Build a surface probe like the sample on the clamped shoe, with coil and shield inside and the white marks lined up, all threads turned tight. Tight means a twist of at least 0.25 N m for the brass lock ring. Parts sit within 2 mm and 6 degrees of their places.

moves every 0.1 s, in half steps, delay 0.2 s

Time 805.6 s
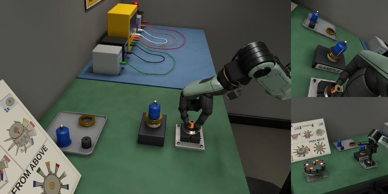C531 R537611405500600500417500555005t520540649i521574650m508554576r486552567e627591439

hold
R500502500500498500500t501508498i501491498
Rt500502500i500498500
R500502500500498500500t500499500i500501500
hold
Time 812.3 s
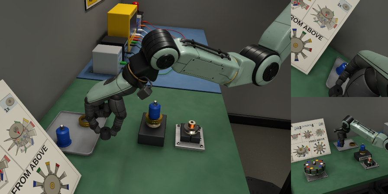C531 R479601380499600500402499519012t520534648i522575650m508554576r487552568e583570418

R601474514
R602480522
R602486528
R599492534
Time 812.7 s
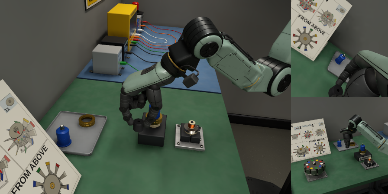C531 R498595382498600500402498519012t520534648i522575650m509554576r487552568e593577420

R599498538
R596506547
R589512555
R575522559
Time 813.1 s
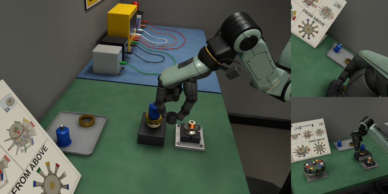C531 R521593390499600500402499519012t520534648i522575650m509554576r487552568e608585427

R558532564
R533536549t502512497
R511534529
R501522512
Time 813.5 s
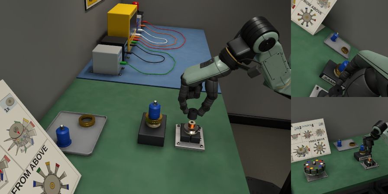C531 R536600404499600500402499519012t520534648i522575650m509554576r487552568e628591440

hold
hold
hold
R500500500
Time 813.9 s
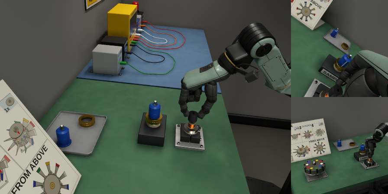C531 R537603405500600500402500519012t520534648i522575650m509554576r487552568e629591442

R500506500
R502510502
R502510502
R500510500
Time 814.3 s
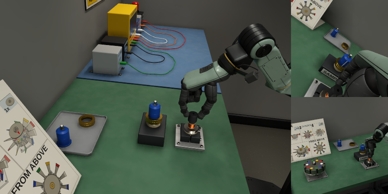C531 R537604405500600500402500519012t520534648i522575650m509554576r487552568e630591442

R500510500
R500510500
R500512500
R500512500
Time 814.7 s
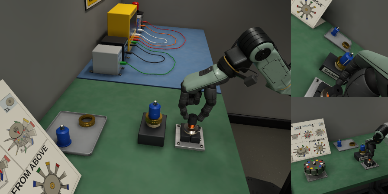C531 R537606405500600500402500519012t520534648i522575650m509554576r487552568e631591443

R500510500
R500508500
R500510500
R500508500
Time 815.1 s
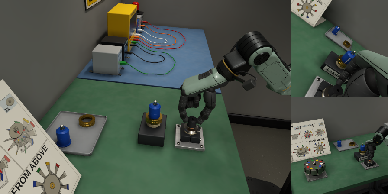C531 R537608405500600500402500519012t520534648i522575650m509554576r487552568e632591443

hold
hold
R500500500500498500500t502511497i501490497
R500500500500496500500t501504499i500496499
R500500500498496500500t500499500i500501500
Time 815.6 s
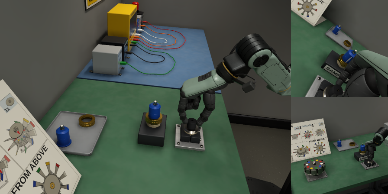C531 R537610405500600500402500519012t520534648i522575650m509554576r487552568e633592444

hold
hold
Rt500499500i500501500
R502492500t500498500i500502500
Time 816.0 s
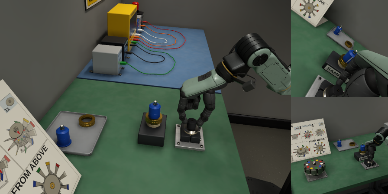C531 R537610405500600499401500517014t520532648i521577650m509554576r487552568e633592444

R502480500t500493500i499507500m500499503r500499502
R500464500t499491500i498510499m500499507r500498506
R500458500t499490500i498511499m500498509r500499506
R498472500t499494500m499499508r500499507
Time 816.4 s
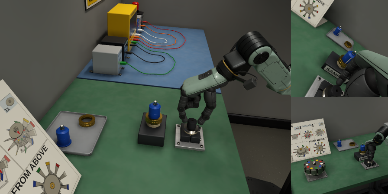C531 R537607405500600500401500517020t520528648i521581650m509553578r487551569e631591443

Rt500498500i500504500m499500506r500499506
Rr500498505
Rm500501502
hold
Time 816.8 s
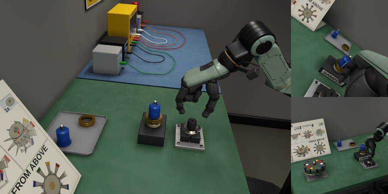C531 R537602405500600499401500517031t519521648i519590649m508552587r487550577e629591442

Rt500497501i501505502m500500506
Rt500486502i503514502m499503523
Rt500476501i506525501m498527549
Rt500473499i509527498m500564553
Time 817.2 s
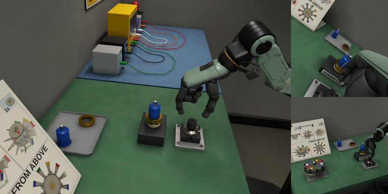C531 R537602405500600500401500517038t519517650i521597651m507552597r487548579e629591442

Rt500479497m501562535
Ri505509498m502542513
Rm501520500
hold
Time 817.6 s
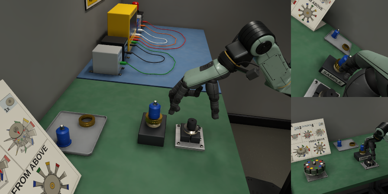C531 R537602405500600500401500517108t519490648i529623650m507612650r487548579e629591442

Rt500499500
hold
hold
hold
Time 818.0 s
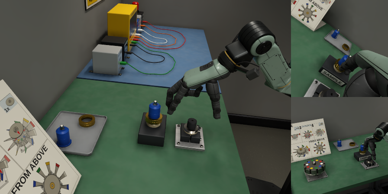C531 R537602405500600500401500517115t519487647i531625649m508625649r487548579e629591442

R500490474502498500500t500502501i500496501m500497501
R495480447502496500500t500505501i500493500m500493500
R472470435500494500500t500508501i500490500m500490500
R446464435500492500500t500510501i500490500m500489500
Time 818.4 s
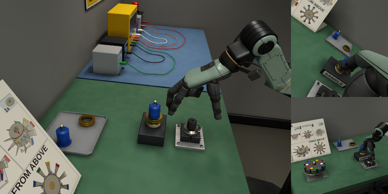C531 R537600401500600500401500516115t519488648i530622650m508624650r487548579e628591441

R424464453500492500500t500511500i500490500m500490500
R408468475498492500500t500511500i500490500m500489500
R400472493498490500500t500510500i500489500m500489500
R399476502500488500500t500510500i500489500m500489500
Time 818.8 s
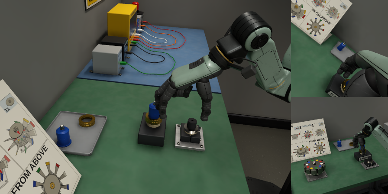C531 R523593390500600501401500510090t520501649i530609650m508611650r487548579e614587430

R397480508500488502500t500511500i500489500m500489500
R396484512498490502500t500510500i500495500m500489500
R396486514498490502500t500510500i500495500m500495500
R396486514500488504500t500503500i500496500m500496500
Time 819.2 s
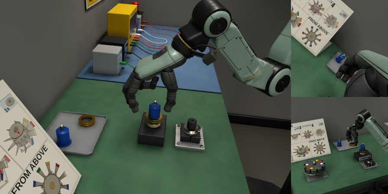C531 R500588390501600501400501501064t520513649i530595650m508597650r487548579e596580425

R396488514500488504500t500503500
R396490514498490504500t500500499i500499500
R396492512498492502500t500505499i500498499m500497499r500500499
R399492510500492502500t500502500i500499500m501500500r500500501
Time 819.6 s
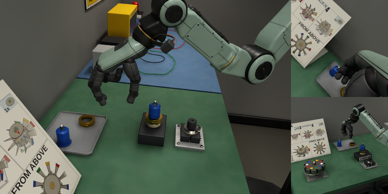C531 R474585393501600501400501491052t520520649i530591650m508591650r487548579e575567425

R405494507500492504500t500504500i500498500m500498500r500501500
R413496504498494504500t500499501i500501501m500501501r500500501
R426498501498494504500t500499500
R438500500
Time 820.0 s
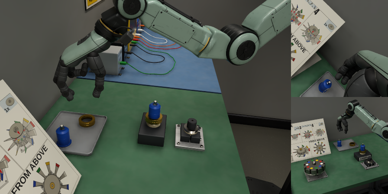C531 R453584394502600501401502485047t520523649i530590650m508590650r487549579e560551425

R460500500500498504500
R484500500
hold
hold
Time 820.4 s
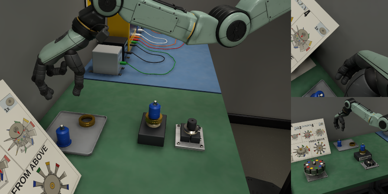C531 R444583394501600501401501483050t520522648i530591650m508590650r487548580e554542425

hold
R498506500
R498518500e500518500
R500534500e500536500
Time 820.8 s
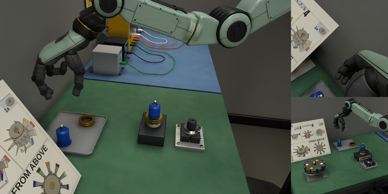C531 R444584394500600500401500483050t519522648i530591650m508590650r487548580e554543425

R500546500e502544500
R500548500e502542500
R500542500e500540500
R500540500e500540500
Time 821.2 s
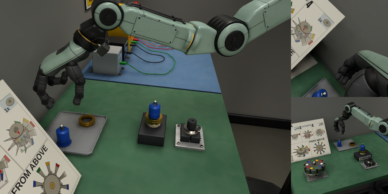C531 R444594394500600500401500483050t519522648i530591650m508590650r487548580e555552425

R500538500e500540500
R500532500e500540500
R500514500e498526500
hold
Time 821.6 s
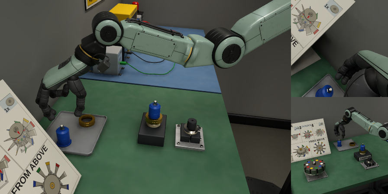C531 R444602394500600500401500483050t520522648i530591650m508590650r487548580e554560425

hold
hold
hold
R492520495
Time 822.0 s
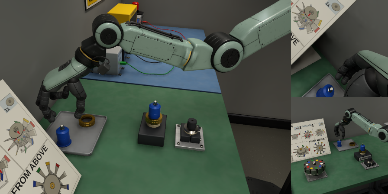C531 R444602394500600500401500483050t519522648i530591650m508590650r487548580e554561425

R485540493
R487552493
R492554495
R496544498
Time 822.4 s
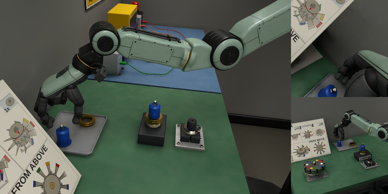C531 R442608393500600500401500483050t519522648i530591650m508590650r487548580e553560425

R500528500
R502514500
hold
hold
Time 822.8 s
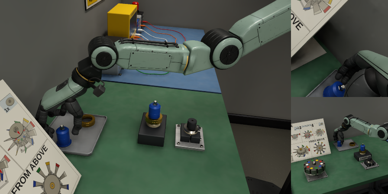C531 R441616393500600500401500483050t519522648i530591650m508590650r487548580e553559424

Rt500502500i500497499m500498499
Rt500505500i500494499m500495499
Rm500495500
Rt500504500i500496500m500496500
Rt500503500i500497500m500496500
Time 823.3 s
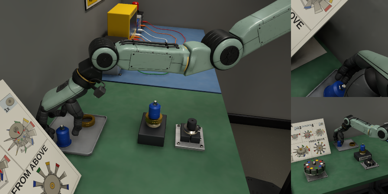C531 R441616392500600500401500483044t520524648i530587650m508587649r487548580e553559424

Rt500503500i500497500m500495500
Rt500504500i500496500
Rt500504500m500496500
Rt500504500i500497500m500495500
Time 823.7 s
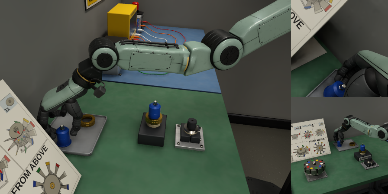C531 R441616393500600500401500483036t520528649i530583649m508583649r487548580e553559424

Rt500499500i500497500
Ri500496500m500501500
hold
Rt500501500i500501500m500499500
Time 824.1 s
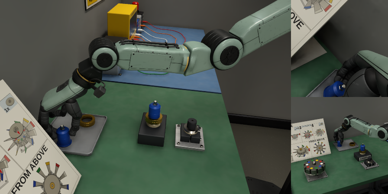C531 R441616393500600500401500483031t520529649i530579650m508578650r487548580e553559424

Rt500507499i500499500m500496499r500500499
Rt501511498i500498499m500494498r500500496
Rt500509498i500497499
Rt500509498i499496499r500500496
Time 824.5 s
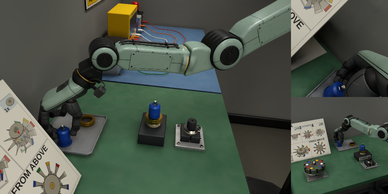C531 R441616393500600500401500483030t520530649i531579650m508578650r487548579e553559424

Rt500510498i499495499m500494498r500500497
Rr500500497
Rt501511498r500500497
Rr500501497
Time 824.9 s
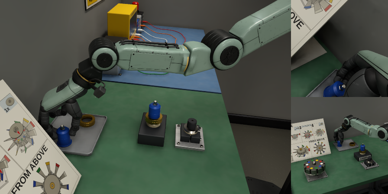C531 R441617393500600500401500483029t520531648i530579650m508578650r487548575e553559424

Ri500495499r500501497
R500492500t501512497m500494498r500501497e500490500
R500480500r500501497e500478500
R500464500i499494498m500493498e500466500
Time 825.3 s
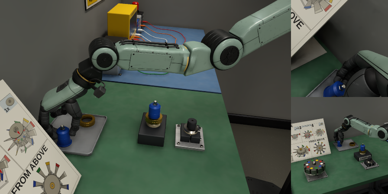C531 R441616393500600500401500483028t520531649i531578650m508578650r487549571e553559424

R500454502r500501498e500460502
R500448502t501512497r500502499e500458502
R500452500t501513497e500460500
R500460500e500462500
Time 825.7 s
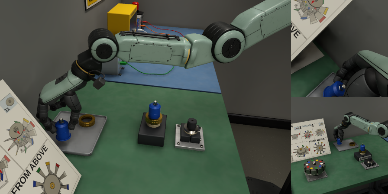C531 R441608393500600500401500483028t520531648i531578649m508578650r487551568e553550425

R502464500e500462500
R502460500t501514497e500460500
R500460500e500458500
R500460500e500458500
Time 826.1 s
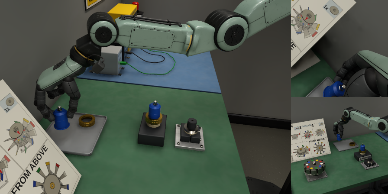C531 R441598393500600500401500483028t520531648i531578649m508578650r487552567e553542425

R500458500i499493499e500458500
R500458500e500460500
R500466500e500462500
R500478500e500466500
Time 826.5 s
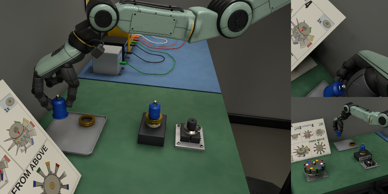C531 R441589393500600500401500483028t520531648i531578650m508578650r487552567e553532424

Re500482500
hold
hold
hold
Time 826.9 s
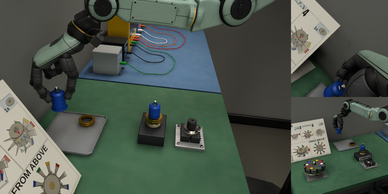C531 R441585393500600500401500483028t520531648i531578650m508578650r487552567e553528424

hold
R516486504498504500500
R530476505498506500500
R546478506500508500500
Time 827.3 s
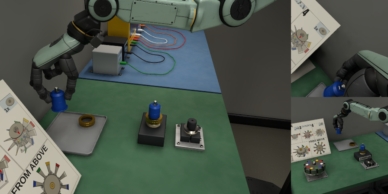C531 R441585393500600500401500483028t520531648i531578650m508578650r487552567e553528424

R556482507500512500500
R561486510500514498500
R569486511502516498500
R581490510500518498500
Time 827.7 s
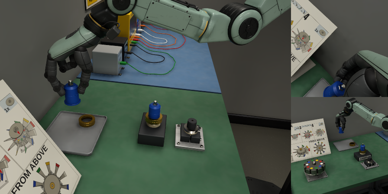C531 R453580394499600499400499493028t520531648i531578650m508578650r487552567e564543425

R589494513500522496500
R595496515502526496500
R599500513502526498500
R601504514500528496500
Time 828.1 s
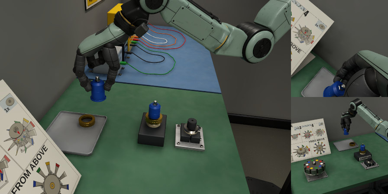C531 R473578397499600499400499509028t520531648i531578650m508578650r487552567e578556426

R599506513500530496500
R599508513502530496500
R599512515502528496500
R597516515500528496500
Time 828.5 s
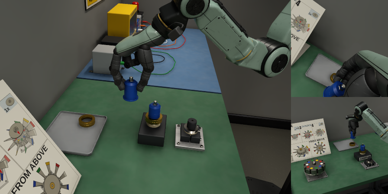C531 R492578399498600499404499528028t520531648i531578650m508578650r487552567e589564426

R597518513500528496500
R597522513502526496500
R595528513502526498500
R593534513500524498500
